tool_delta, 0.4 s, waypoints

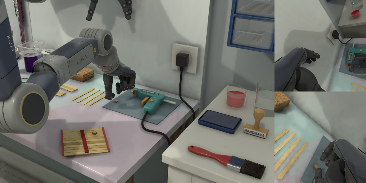R -60 457 923, 0 100 0, 49 0 87, 10, tips 17 29 106, 18 65 108, 6 44 74, -10 40 66, -21 38 59. L -83 230 1011, 0 100 0, -97 0 -22, 96, tips 15 12 123, 21 -106 124, 4 -106 125, -13 -107 122, -28 -104 102. Camera 1199, 0 43 90, 100 -1 0

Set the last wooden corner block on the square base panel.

R500501524500500506501t500500500i500500500m500500500r500500500l501500500 L500500500500500500500
